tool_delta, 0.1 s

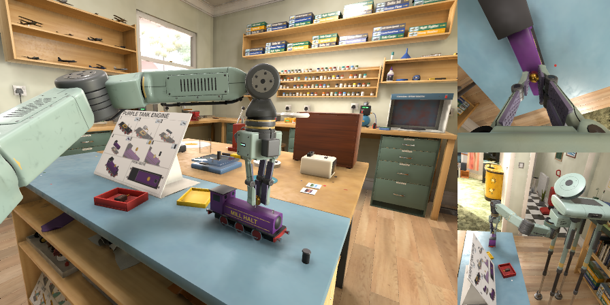R 68 198 486, 0 100 0, 86 0 51, 15. Base. Camera 294, 0 20 98, 100 -2 0

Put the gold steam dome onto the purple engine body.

R500500505500500500485
